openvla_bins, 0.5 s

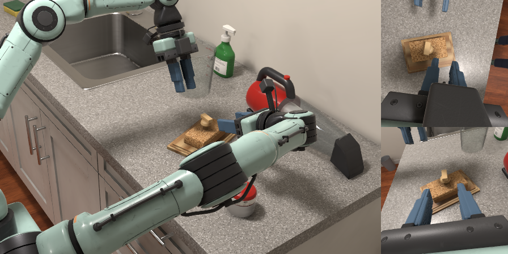R 98 -13 1244, -56 -7 83, 80 -30 51, 46. L -13 -101 1280, 24 95 18, -80 30 -51, 22. Camera 794, 5 -83 -56

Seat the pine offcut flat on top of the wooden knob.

done
